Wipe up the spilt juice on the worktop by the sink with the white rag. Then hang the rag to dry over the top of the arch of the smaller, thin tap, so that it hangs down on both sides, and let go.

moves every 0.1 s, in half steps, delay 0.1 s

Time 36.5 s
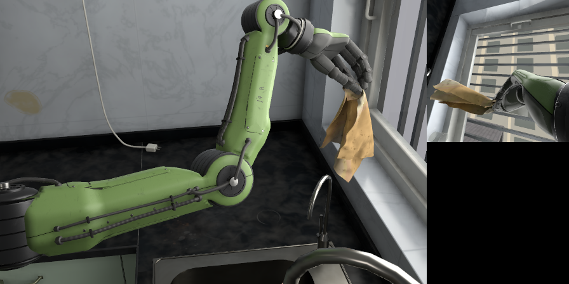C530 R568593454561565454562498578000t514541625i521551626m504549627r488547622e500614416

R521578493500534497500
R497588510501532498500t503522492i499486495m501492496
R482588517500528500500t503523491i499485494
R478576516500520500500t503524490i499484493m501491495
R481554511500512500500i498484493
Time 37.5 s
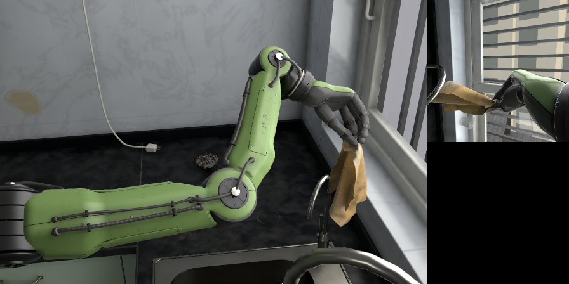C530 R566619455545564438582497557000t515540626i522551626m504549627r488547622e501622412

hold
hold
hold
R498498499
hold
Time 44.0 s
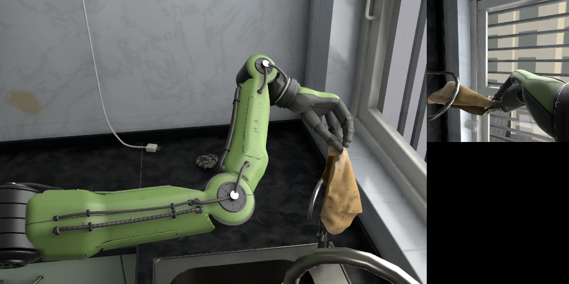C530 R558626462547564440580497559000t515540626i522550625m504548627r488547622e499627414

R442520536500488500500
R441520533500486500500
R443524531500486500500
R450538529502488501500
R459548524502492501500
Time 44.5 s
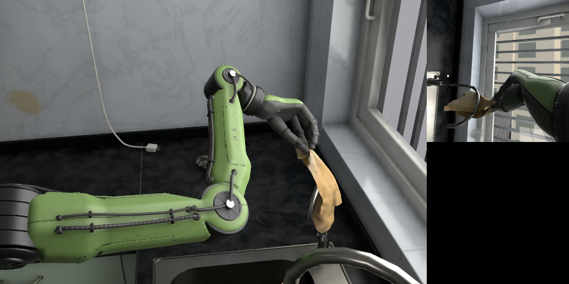C530 R543633472555564446572496569000t515539626i522550625m504548627r488547622e496635416

R468558518499494502500
R477564513
R489568507
R502568501500502500500
R512568494502506501500
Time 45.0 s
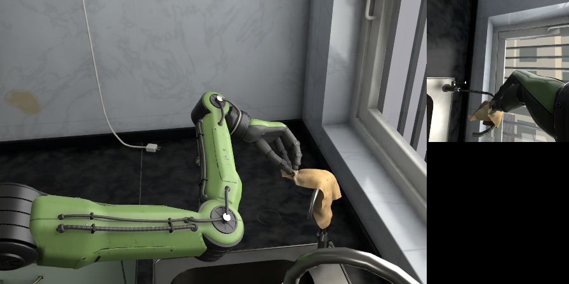C530 R538651475556564447571497571000t515539626i522550625m504548627r488547622e495642413

R523564487502510501500
R535554481500512500500
R540544478500514500500
R536530480500512500500
R527518485500510500500
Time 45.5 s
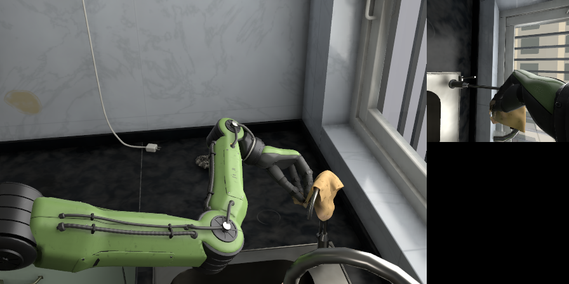C530 R547665469549564441578497562000t515540626i522550625m504548627r488547622e495645410

R513508493
R502502497
hold
hold
hold
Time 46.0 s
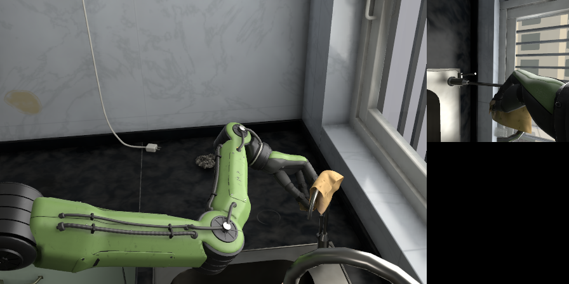C530 R548666468548564440580497560000t515540626i522550625m504548627r488547622e495644410

hold
hold
hold
hold
hold
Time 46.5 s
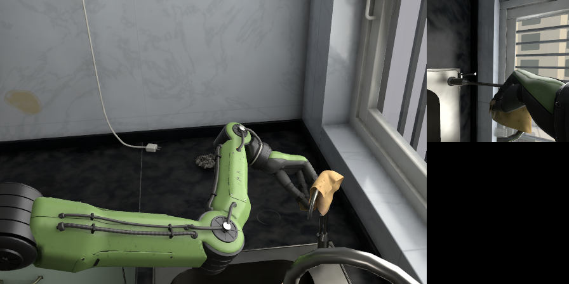C530 R548666468548564440580497560000t515540626i522550625m504548627r488547622e495644410

Rt501510497i499495498m501499498r500503500
Rt501500498i499505500m500508499r499511501
Rt500492499i499508500m500514499r500514500
Rt501490499i499515501m500515501
Rt501490499i500514499m500510500r501508499
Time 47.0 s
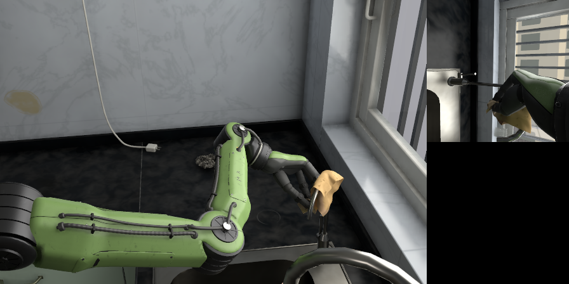C530 R548666468548564440580497560014t515532625i521559626m504562626r487560622e495644410

Rt500495499i500509499r500505500
R496500502t500499500m500501499
R483498509501494498500r500502500
R468498518501488498500
R451496528500480500500i500499500
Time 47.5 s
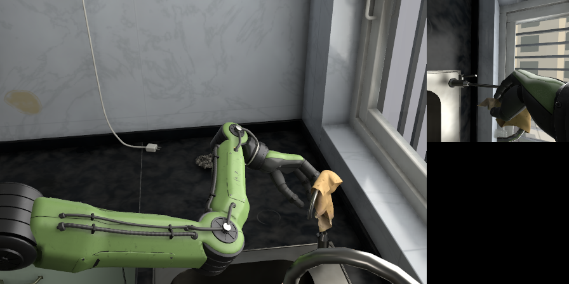C530 R545666470551564443577496564020t515529625i521565625m504565625r488565622e495645410

R436492537500474500500
R427484542500470500500
R425474541499468502500
R429462539500470500500
R435458535502472501500
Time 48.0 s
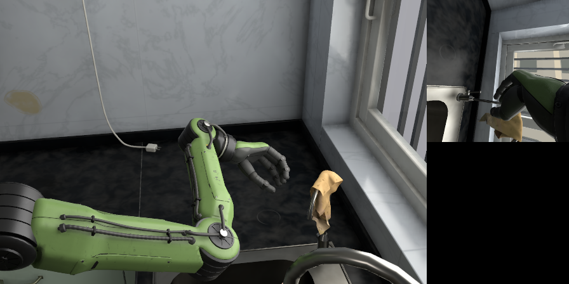C530 R527660482565564459556496583020t515529625i521564625m504565625r488565622e492649411

R448462528500478500500
R462470519500484500500
R481484511500490500500
R495494504
hold
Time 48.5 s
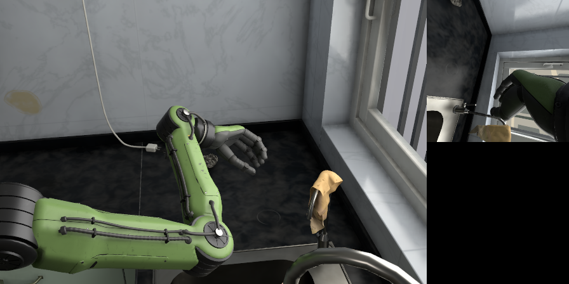C530 R518654487570564469544496590020t515529625i521564625m504565625r488565622e490650414

hold
hold
hold
hold
R500502500
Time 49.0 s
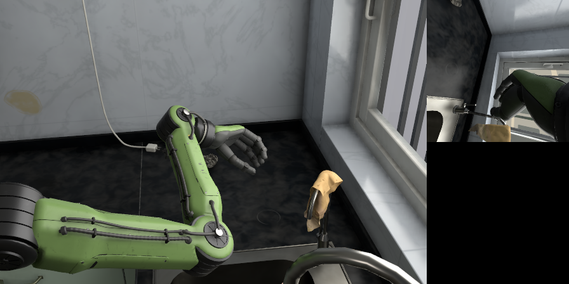C530 R518654487570564468544496590020t515529625i521564625m504565625r488565622e490650414

hold
hold
hold
hold
hold
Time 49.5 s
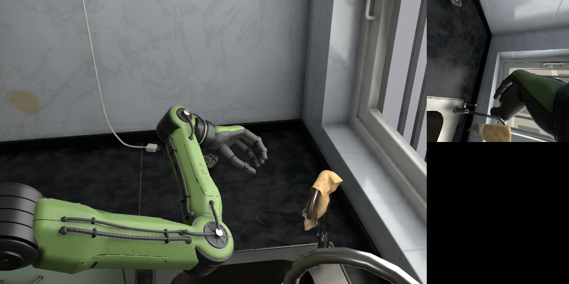C530 R518654487570564468544496590020t515529625i521564625m504565625r488565622e490650414

hold
hold
hold
hold
hold
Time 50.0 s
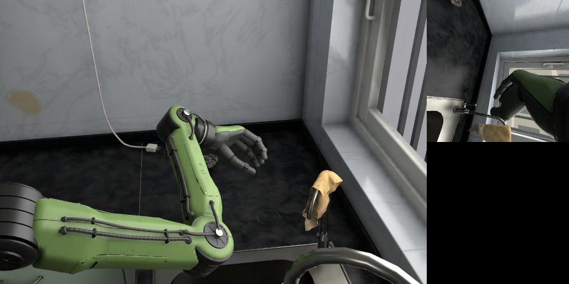C530 R518654487570564468544496590020t515529625i521564625m504565625r488565622e490650414

hold
hold
hold
hold
hold
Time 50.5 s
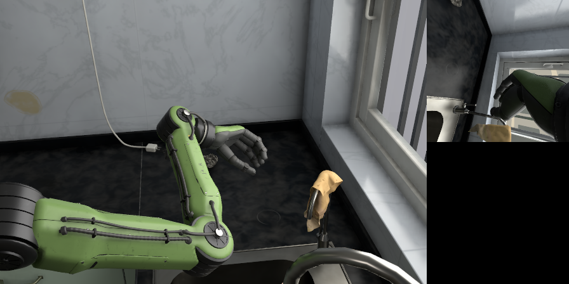C530 R518654487570564468544496590020t515529625i521564625m504565625r488565622e490650414

hold
hold
hold
hold
hold
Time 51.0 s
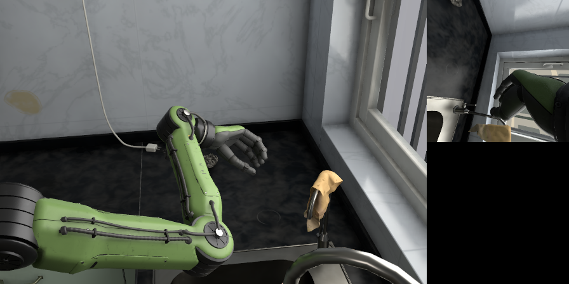C530 R518654487570564468544496590020t515529625i521564625m504565625r488565622e490650414

hold
hold
hold
hold
hold
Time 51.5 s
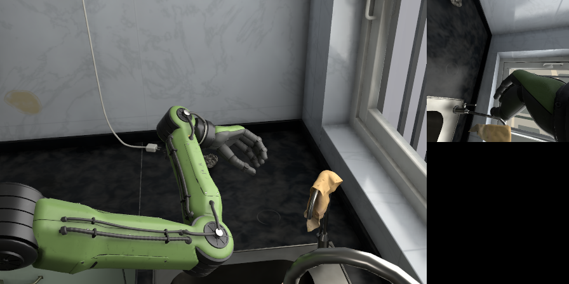C530 R518654487570564468544496590020t515529625i521564625m504565625r488565622e490650414

hold
hold
hold
hold
hold
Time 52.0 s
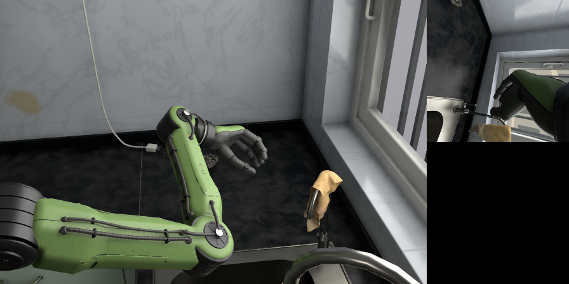C530 R518654487570564468544496590020t515529625i521564625m504565625r488565622e490650414

hold
hold
hold
hold
hold
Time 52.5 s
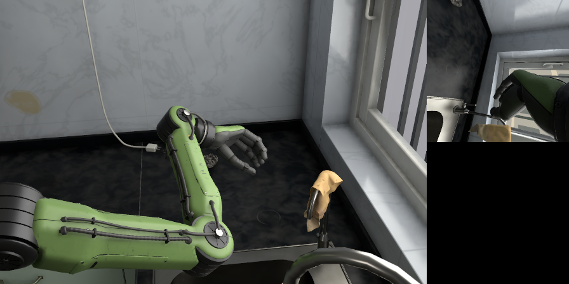C530 R518654487570564468544496590020t515529625i521564625m504565625r488565622e490650414

hold
hold
hold
hold
hold
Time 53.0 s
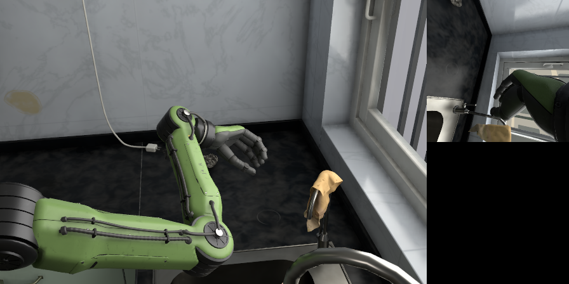C530 R518654487570564468544496590020t515529625i521564625m504565625r488565622e490650414

hold
hold
hold
hold
hold
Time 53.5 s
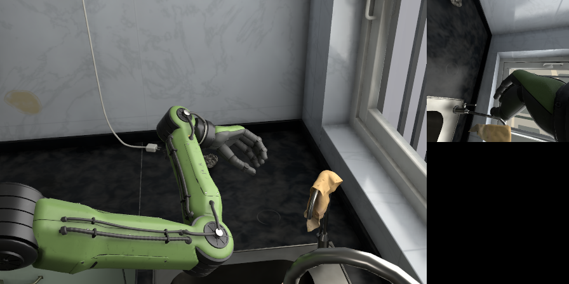C530 R518654487570564468544496590020t515529625i521564625m504565625r488565622e490650414

done
